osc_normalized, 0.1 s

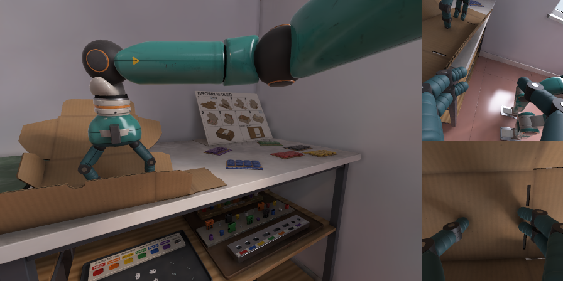R 574 -49 799, 12 -3 -99, -4 -100 2, 69, tips 0 -42 145, 12 43 147, -12 45 146. L 427 190 837, -3 -91 -41, -96 -8 25, 70, tips 0 44 144, 12 -43 145, -12 -43 146. Base. Camera 173 -44 954, 86 -47 -18, -48 -88 0

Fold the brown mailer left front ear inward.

[0.000, 0.000, 0.000, 0.000, 0.000, 0.000, -0.11, 0.000, 0.000, 0.000, 0.000, 0.000, 0.000, 0.000, 0.000, 0.000, 0.085, -0.035, 0.017, 0.014, 0.044, 0.021, -0.11, 0.000, 0.000, 0.000, 0.000, 0.000, 0.000, 0.000, 0.000, 0.000, 0.000, 0.000, 0.000]
